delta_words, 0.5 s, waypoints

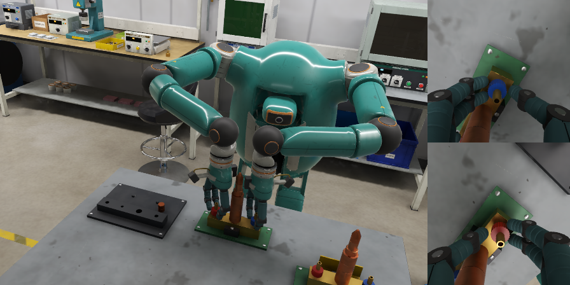R 47 621 784, -1 100 0, -39 -1 92, 25, tips 0 -23 146, 12 19 146, -12 20 146. L 151 620 749, 0 100 1, 10 1 -100, 26, tips 0 22 145, 12 -22 147, -12 -21 146. Base. Camera 681, 3 47 88, 100 -6 0

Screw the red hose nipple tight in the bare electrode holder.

R right 0 ccw 17 open 3t500499500i500502500m500501500 L right 0 ccw 17 open 1t500500500i500501500m500499500 B500500500
